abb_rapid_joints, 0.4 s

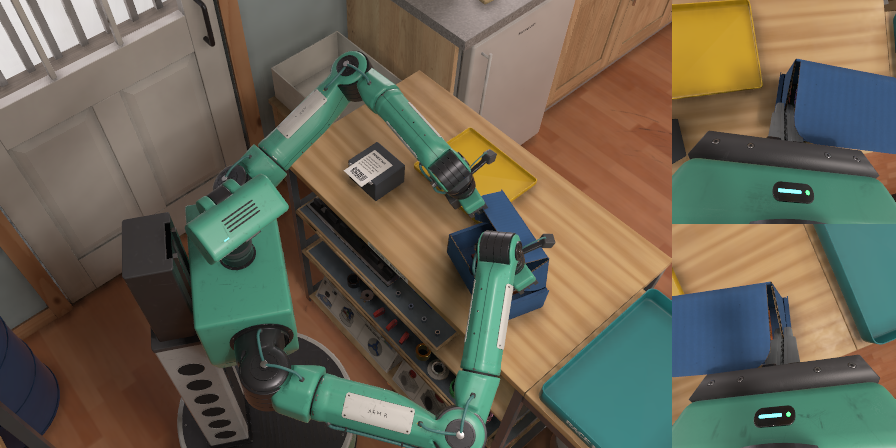R joints 88 30 -64 96 -111 97 46, 678 -118 1034, 45 10 -89, 23 -97 1, 2. L joints 117 28 -100 101 -94 84 82, 638 95 1039, 45 8 -89, 17 -99 0, 2. Torso joints 509. Base. Camera 171 -842 2404, 7 58 -81, 98 -19 -5
T_ROB_R: MoveAbsJ [88.2,30.3,-64.3,96.3,-110.8,97.3,46.5], vmax, fine, tool0;
T_ROB_R: g_MoveTo 1.9;
T_ROB_L: MoveAbsJ [116.6,28.0,-100.2,100.6,-94.0,84.1,81.8], vmax, fine, tool0;
T_ROB_L: g_MoveTo 1.8;
Set_torso [509.2];
Set_base [0.0,0.0,0.0];

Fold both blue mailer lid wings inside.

T_ROB_R: MoveAbsJ [83.2,35.1,-66.1,110.9,-125.4,90.4,60.2], vmax, fine, tool0;
T_ROB_R: g_MoveTo 0.0;
T_ROB_L: MoveAbsJ [117.2,25.9,-105.1,111.7,-110.7,84.4,102.5], vmax, fine, tool0;
T_ROB_L: g_MoveTo 0.0;
